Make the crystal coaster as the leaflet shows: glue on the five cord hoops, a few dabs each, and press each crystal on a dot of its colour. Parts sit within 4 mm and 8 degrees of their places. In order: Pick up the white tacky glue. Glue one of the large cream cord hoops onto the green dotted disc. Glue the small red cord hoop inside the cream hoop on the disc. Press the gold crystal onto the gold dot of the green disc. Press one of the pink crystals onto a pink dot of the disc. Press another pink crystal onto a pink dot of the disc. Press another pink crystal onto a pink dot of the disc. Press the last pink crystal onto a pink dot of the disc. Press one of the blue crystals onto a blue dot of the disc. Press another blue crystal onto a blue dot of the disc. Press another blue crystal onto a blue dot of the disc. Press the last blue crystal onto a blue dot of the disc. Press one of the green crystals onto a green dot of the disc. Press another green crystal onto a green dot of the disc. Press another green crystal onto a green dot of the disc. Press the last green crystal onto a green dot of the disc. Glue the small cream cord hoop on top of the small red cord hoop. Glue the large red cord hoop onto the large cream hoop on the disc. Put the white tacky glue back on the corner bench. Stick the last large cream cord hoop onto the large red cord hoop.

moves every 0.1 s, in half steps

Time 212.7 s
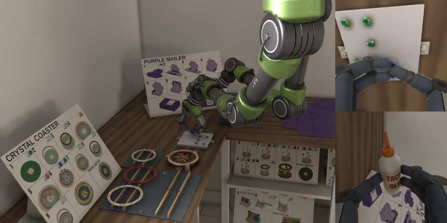C523 R515656681402521500479402495026t500478645i512521646m488522646e609647608 L515687640503600498410504544000t500509629i512489631m488493630e555627551

L485458440
L476460403
L468476380
L465492370500498500500
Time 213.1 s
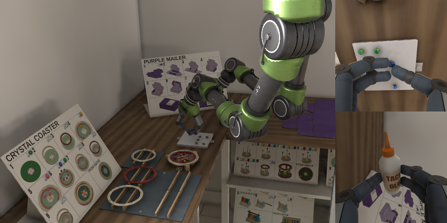C523 R515656681402521500479402495026t500478645i512521646m488522646e608647608 L511682625503600499410503544000t500509629i512489631m488493630e556634540

L466498374
L471498390m500500499
L477498407
L480498423
